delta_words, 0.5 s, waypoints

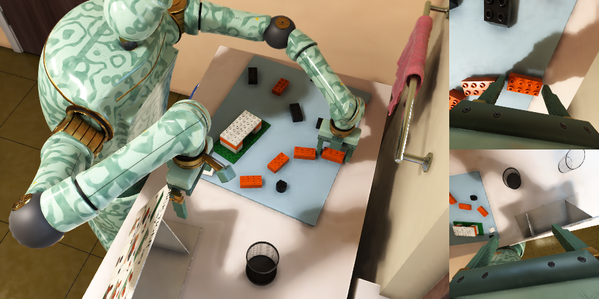R -81 816 480, 0 100 0, -38 0 -92, 110. L 302 1154 797, 0 100 0, 93 0 -37, 76. Base. Camera 1868, -2 82 58, 100 2 0

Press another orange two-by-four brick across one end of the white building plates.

R right 0 L right 1 down 2 tipaway 0 close 53 B500500500
